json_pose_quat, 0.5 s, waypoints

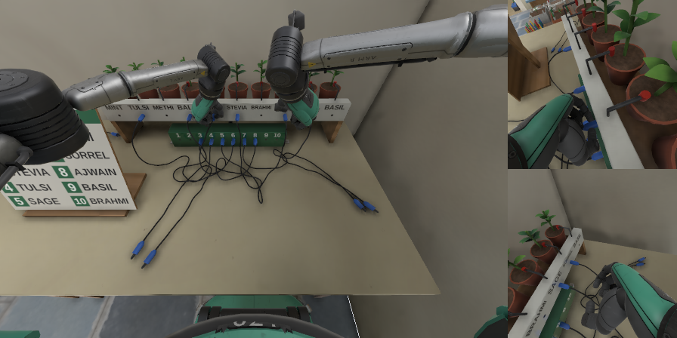R 566 -99 214, 57 26 -78, 0 -95 -31, 15, tips 17 26 106, 17 68 108, 6 43 74, -10 41 66, -21 39 60. L 668 139 126, 34 -29 -89, 5 -94 33, 3, tips 15 -34 106, 18 -60 109, 7 -45 63, -10 -43 56, -22 -42 51. Base. Head 0 43. Camera 137 0 490, 64 0 -77, 0 -100 0
{"right": {"position": [0.566, -0.099, 0.214], "rotation": [0.151, -0.943, 0.047, -0.293], "gripper": 0.015, "thumb": [0.017, 0.026, 0.106], "index": [0.017, 0.068, 0.108], "middle": [0.006, 0.043, 0.074], "ring": [-0.010, 0.041, 0.066], "little": [-0.021, 0.039, 0.060]}, "left": {"position": [0.668, 0.139, 0.126], "rotation": [0.159, 0.972, 0.053, 0.166], "gripper": 0.003, "thumb": [0.015, -0.034, 0.106], "index": [0.018, -0.060, 0.109], "middle": [0.007, -0.045, 0.063], "ring": [-0.010, -0.043, 0.056], "little": [-0.022, -0.042, 0.051]}, "base": [0.000, 0.000, 0.000], "head": [0.001, 0.750]}

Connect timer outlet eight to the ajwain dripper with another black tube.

{"right": {"index": [0.017, 0.068, 0.107], "middle": [0.006, 0.044, 0.074]}, "left": {"position": [0.667, 0.139, 0.126], "gripper": 0.015, "thumb": [0.017, -0.026, 0.106], "index": [0.017, -0.068, 0.107], "middle": [0.007, -0.044, 0.070], "ring": [-0.010, -0.041, 0.062], "little": [-0.021, -0.040, 0.057]}}
